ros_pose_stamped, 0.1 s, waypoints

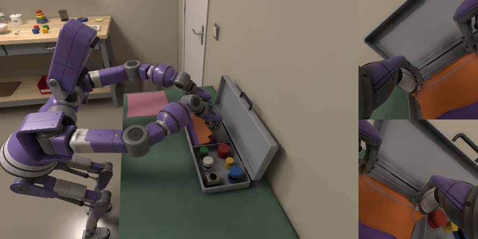R 762 -83 878, 11 0 -99, 99 0 11, 0, tips 16 36 124, 24 47 125, 5 47 125, -10 43 56. L 762 87 875, 10 0 -99, -99 0 -10, 0, tips 16 -39 124, 24 -53 125, 6 -51 125, -10 -44 55. Base. Camera 456 -856 1613, 13 76 -64, 99 -17 0
right_pose: {position: {x: 0.7623, y: -0.0827, z: 0.8783}, orientation: {x: 0.706, y: 0.707, z: 0.037, w: 0.038}}
right_gripper: {position: 0.0000}
right_thumb: {thumb_x: 0.0156, thumb_y: 0.0357, thumb_z: 0.1242}
right_index: {index_x: 0.0245, index_y: 0.0475, index_z: 0.1248}
right_middle: {middle_x: 0.0054, middle_y: 0.0465, middle_z: 0.1247}
right_ring: {ring_x: -0.0099, ring_y: 0.0428, ring_z: 0.0557}
left_pose: {position: {x: 0.7618, y: 0.0872, z: 0.8746}, orientation: {x: -0.706, y: 0.706, z: -0.038, w: 0.036}}
left_gripper: {position: 0.0000}
left_thumb: {thumb_x: 0.0164, thumb_y: -0.0394, thumb_z: 0.1237}
left_index: {index_x: 0.0245, index_y: -0.0530, index_z: 0.1254}
left_middle: {middle_x: 0.0058, middle_y: -0.0510, middle_z: 0.1246}
left_ring: {ring_x: -0.0099, ring_y: -0.0436, ring_z: 0.0554}
base: {forward: 0.0000, left: 0.0000, turn_left: 0.000}

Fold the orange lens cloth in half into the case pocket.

right_pose: {position: {x: 0.7665, y: -0.0825, z: 0.8733}, orientation: {x: 0.706, y: 0.707, z: 0.035, w: 0.035}}
right_gripper: {position: 0.0002}
right_thumb: {thumb_x: 0.0165, thumb_y: 0.0471, thumb_z: 0.1204}
right_index: {index_x: 0.0221, index_y: 0.0416, index_z: 0.1228}
right_middle: {middle_x: 0.0052, middle_y: 0.0419, middle_z: 0.1224}
right_ring: {ring_x: -0.0099, ring_y: 0.0428, ring_z: 0.0556}
left_pose: {position: {x: 0.7660, y: 0.0876, z: 0.8706}, orientation: {x: -0.706, y: 0.706, z: -0.035, w: 0.035}}
left_thumb: {thumb_x: 0.0163, thumb_y: -0.0502, thumb_z: 0.1197}
left_index: {index_x: 0.0222, index_y: -0.0476, index_z: 0.1232}
left_middle: {middle_x: 0.0053, middle_y: -0.0471, middle_z: 0.1221}
left_ring: {ring_x: -0.0098, ring_y: -0.0429, ring_z: 0.0556}
base: {forward: 0.0004, left: -0.0004, turn_left: 0.000}
